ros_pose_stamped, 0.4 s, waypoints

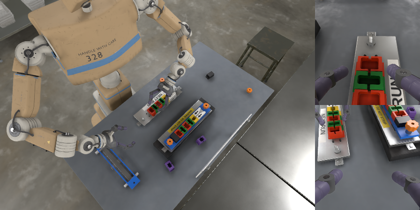R 420 -123 125, 9 76 -64, 99 -11 0, 68, tips 0 -43 146, 0 42 146. L 334 99 57, 17 -78 -60, -98 -21 0, 53, tips 0 35 145, 0 -34 146. Base. Camera 776 -220 1062, -38 29 -88, 60 80 0
right_pose: {position: {x: 0.4200, y: -0.1231, z: 0.1248}, orientation: {x: -0.677, y: -0.604, z: -0.315, w: 0.280}}
right_gripper: {position: 0.0683}
right_thumb: {thumb_x: 0.0000, thumb_y: -0.0428, thumb_z: 0.1457}
right_index: {index_x: 0.0000, index_y: 0.0421, index_z: 0.1465}
left_pose: {position: {x: 0.3340, y: 0.0987, z: 0.0573}, orientation: {x: 0.696, y: -0.561, z: 0.349, w: 0.281}}
left_gripper: {position: 0.0526}
left_thumb: {thumb_x: 0.0000, thumb_y: 0.0348, thumb_z: 0.1454}
left_index: {index_x: 0.0000, index_y: -0.0344, index_z: 0.1461}
base: {forward: 0.0000, left: 0.0000, turn_left: 0.000}

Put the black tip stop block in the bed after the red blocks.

right_pose: {position: {x: 0.4196, y: -0.1223, z: 0.1250}, orientation: {x: -0.677, y: -0.604, z: -0.315, w: 0.279}}
right_gripper: {position: 0.0685}
right_thumb: {thumb_x: 0.0000, thumb_y: -0.0421, thumb_z: 0.1457}
right_index: {index_x: 0.0000, index_y: 0.0425, index_z: 0.1465}
left_pose: {position: {x: 0.3297, y: 0.2512, z: 0.0717}, orientation: {x: 0.811, y: -0.382, z: 0.400, w: 0.191}}
left_gripper: {position: 0.0546}
left_thumb: {thumb_x: 0.0000, thumb_y: 0.0362, thumb_z: 0.1464}
left_index: {index_x: 0.0000, index_y: -0.0355, index_z: 0.1461}
base: {forward: 0.0000, left: -0.0001, turn_left: 0.000}
